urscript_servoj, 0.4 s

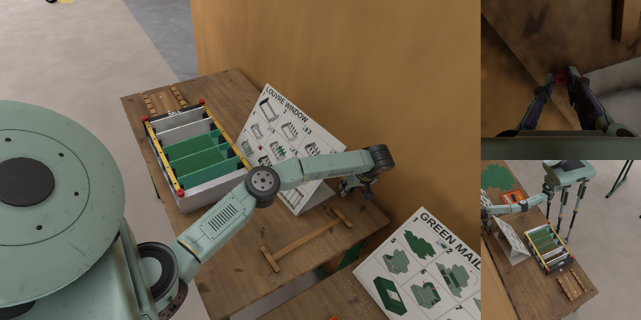R joints -23 100 100 42 93 90 92, 944 95 24, 10 28 -96, -94 35 0, 24. Torso joints 608. Base. Camera 283 -302 871, 32 61 -72, 88 -47 0
servoj([-0.4039, 1.7495, 1.7442, 0.7362, 1.6217, 1.5770, 1.6094])
rq_move(204)
set_torso([0.608])
set_base([0.000, 0.000, 0.0000])

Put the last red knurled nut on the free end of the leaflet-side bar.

servoj([-0.4055, 1.7878, 1.7302, 0.7610, 1.6058, 1.6145, 1.5938])
rq_move(253)
set_base([0.000, 0.000, 0.0001])
